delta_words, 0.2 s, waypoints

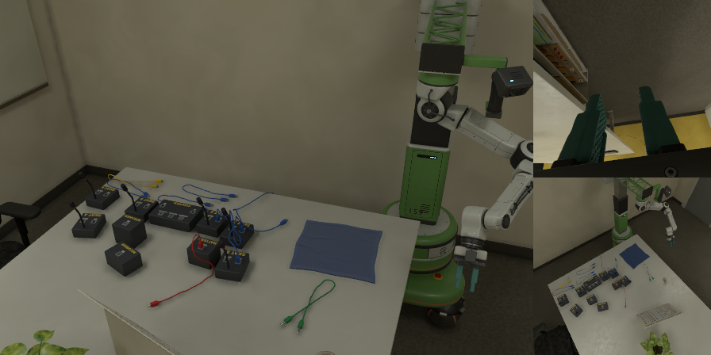R 598 1162 1231, -23 77 -59, 93 0 -36, 34. Base. Camera 1314, -2 51 86, 100 3 0

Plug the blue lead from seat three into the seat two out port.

R right 0 tipaway 0 B501464500
